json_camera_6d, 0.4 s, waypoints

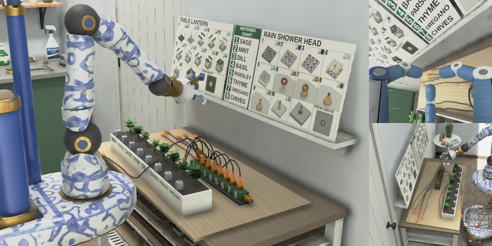R 45 -105 1754, 49 7 87, -6 100 -5, 30, tips 0 -23 133, 20 12 132, -20 12 132. Base. Camera 1623, 0 -95 -31
{"arm": {"position": [0.045, -0.105, 1.754], "rotation": [0.869, 0.030, -0.494, -0.061, 0.997, -0.047], "gripper": 0.030, "thumb": [0.000, -0.023, 0.133], "index": [0.020, 0.012, 0.132], "middle": [-0.020, 0.012, 0.132]}, "base": [0.000, 0.000, 0.000]}

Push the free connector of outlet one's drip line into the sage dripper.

{"arm": {"position": [0.045, -0.105, 1.754], "rotation": [0.869, 0.030, -0.495, -0.062, 0.997, -0.047], "gripper": 0.030, "thumb": [0.000, -0.023, 0.133], "index": [0.021, 0.012, 0.132], "middle": [-0.021, 0.012, 0.133]}, "base": [-0.009, 0.089, 0.002]}
